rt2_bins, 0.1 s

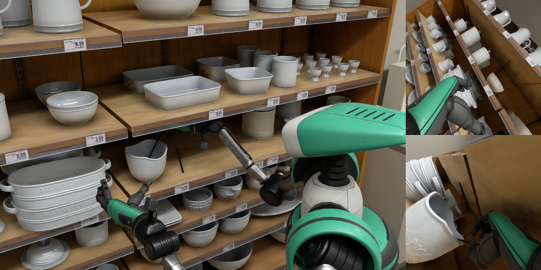R 620 -376 144, 79 -15 -60, 60 41 69, 0, tips 18 34 106, 20 55 108, 7 44 68, -10 41 61, -22 41 55. L 542 97 212, 25 -95 17, -97 -25 2, 96, tips 15 12 123, 21 -106 124, 4 -106 125, -13 -107 122, -28 -104 102. Camera 146 952 760, 20 -89 -40, -97 -22 1

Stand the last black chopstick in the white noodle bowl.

0 128 128 128 128 128 128 218 128 128 128 128 129 128 128 128 129 128 128 129 128 128 128 128 128 128 128 128 128 0 128 128 128 128 128 128 128 128 128 128 128 128 128 128 128
